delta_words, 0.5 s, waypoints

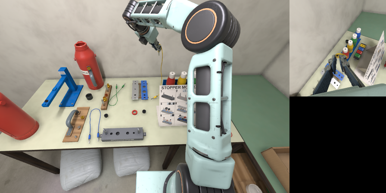R 77 330 714, 45 74 51, 75 0 -66, 13. Base. Head 0 47. Camera 782, 0 73 68, 100 0 0

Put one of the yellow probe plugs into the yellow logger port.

R right 161 down 104 near 13 tipnear 2 cw 23 tipleft 3 close 13 B500500500
